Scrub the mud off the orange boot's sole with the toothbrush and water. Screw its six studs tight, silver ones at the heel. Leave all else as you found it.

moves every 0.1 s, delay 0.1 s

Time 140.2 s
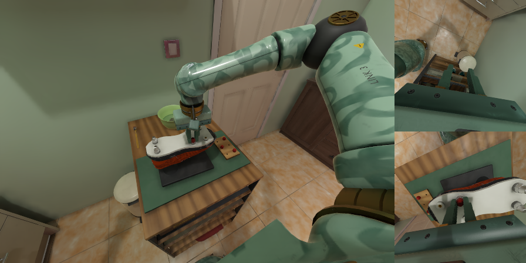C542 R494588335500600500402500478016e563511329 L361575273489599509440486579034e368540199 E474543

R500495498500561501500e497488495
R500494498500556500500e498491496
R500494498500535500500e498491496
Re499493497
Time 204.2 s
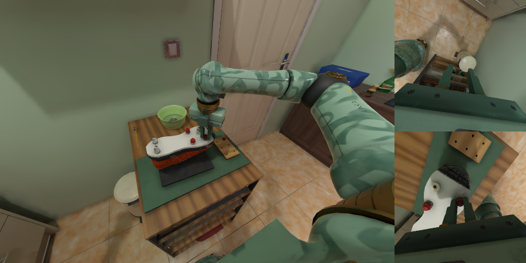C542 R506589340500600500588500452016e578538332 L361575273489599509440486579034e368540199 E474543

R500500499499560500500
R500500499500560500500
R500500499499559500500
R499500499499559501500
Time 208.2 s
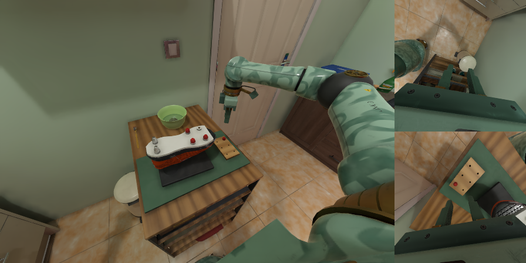C542 R533599377500600499502499400036e586539328 L361575273489599509440486579034e367540199 E474543

R505548507502441500500
R503544504501443500500
R501534502501454500500
R499524501501467500500
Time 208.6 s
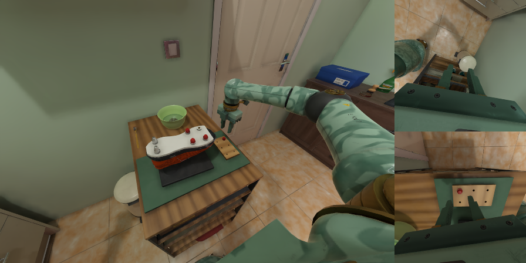C542 R535618379500600499573499432036e585550328 L361575273489599509440486579034e368540199 E474543

R499513500501482500500
hold
R500500499501499501500
hold
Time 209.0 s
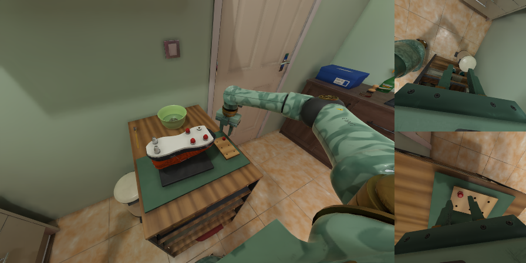C542 R535621379500600500583500444036e584552328 L361575273489599509440486579034e368540199 E474543

R500500499500500500500
hold
hold
R500499500
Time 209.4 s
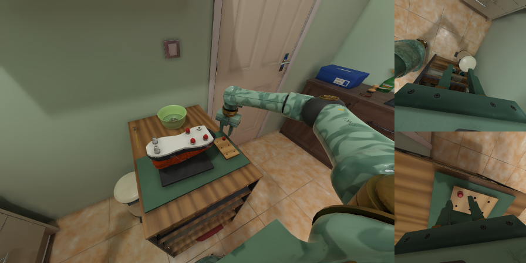C542 R535621379500600500583500445036e585552328 L361575273489599509440486579034e368540199 E474543

R500501500
R500512500
R500523500500501500500e495507501
R500525500
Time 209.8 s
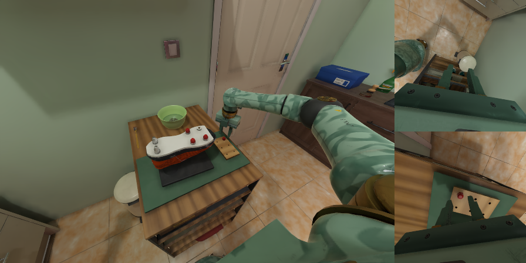C542 R535626379500600500583500444036e583553328 L361575273489599509440486579034e368540199 E474543

R500520500
R501511500
hold
hold
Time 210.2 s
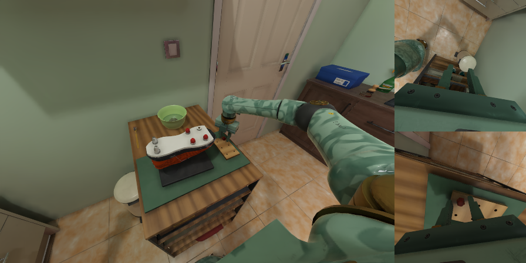C542 R535632379500600500583500444036e582556328 L361575273489599509440486579034e368540199 E474543

R500499499500501500464
hold
R500499500500500500500
hold
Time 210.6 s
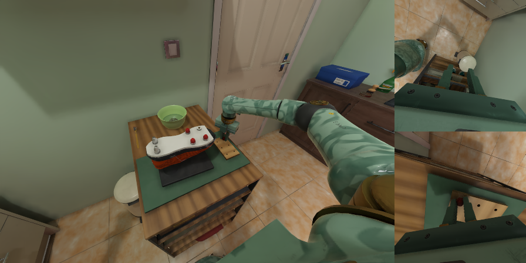C542 R535632379500600500582500443016e582556328 L361575273489599509440486579034e368540199 E474543

hold
hold
R500490500
R500479499500498500500
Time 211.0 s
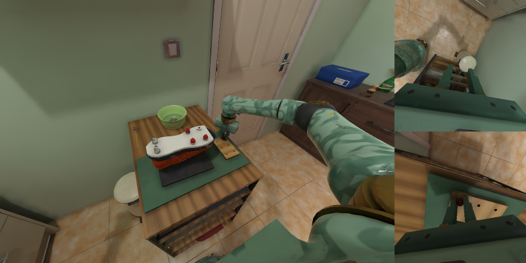C542 R535631379500600500582500443016e582555328 L361575273489599509440486579034e368540199 E474543

R500469499500486500500
R500464500500473500500
R500457500500467500500
R501451499500465500500
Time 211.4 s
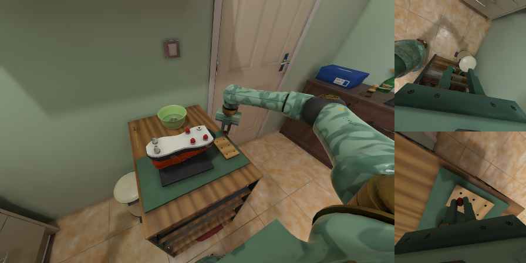C542 R534618379500600500595500468016e585551328 L361575273489599509440486579034e368540199 E474543

R500447499500457500500
R498447498500448500500
R492449494500444499500e496482503
R484453488500443499500e493482504
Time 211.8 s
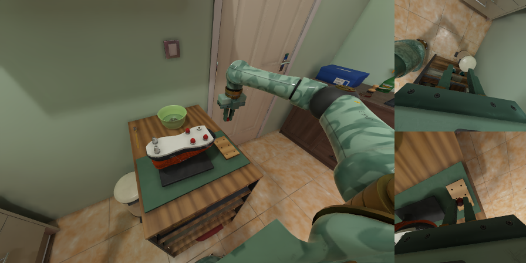C542 R533592378500600500589500545016e586542328 L361575273489599509440486579034e367540199 E474543

R473463481500444500500
R465473475500444500500
R459482472500442499500
R458490471500444499500
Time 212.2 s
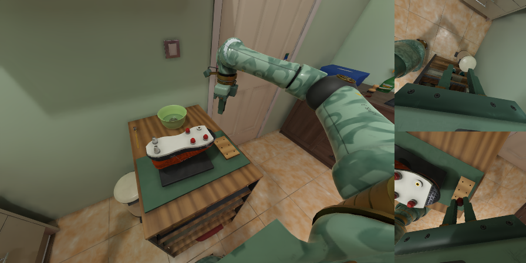C542 R519580368500600501524499597016e580539331 L361575273489599509440486579034e368540199 E474543

R458498471499444500500
R461504472499446500500
R469507478500455500500
R478507485500467500500
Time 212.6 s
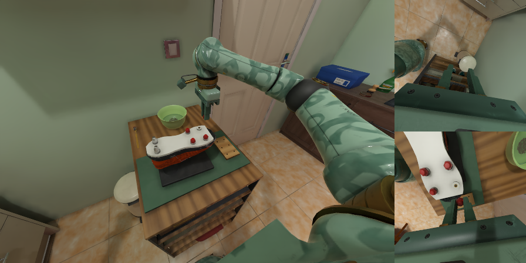C542 R503580357501600500450500586016e569545334 L361575273489599509440486579034e368540199 E474543

R489505492500482501500
hold
R500500499500500500500
hold
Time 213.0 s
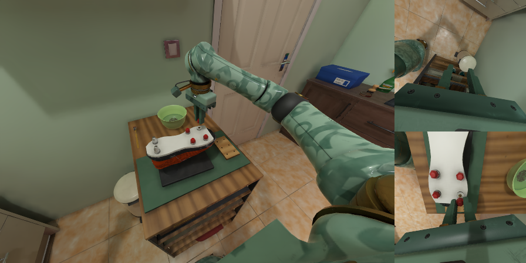C542 R500582355500600500436500577016e565552334 L361575273489599509440486579034e367540199 E474543

hold
R501499500
hold
hold
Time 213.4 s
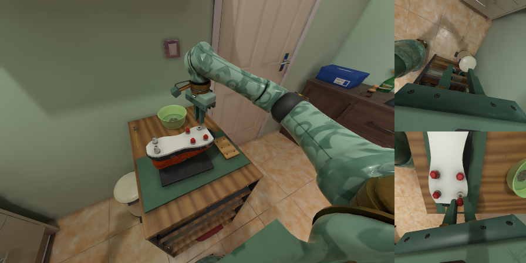C542 R500582355500600500437500577016e565552334 L361575273489599509440486579034e368540199 E474543

R500507500
R500514500
R501513500
R501509500
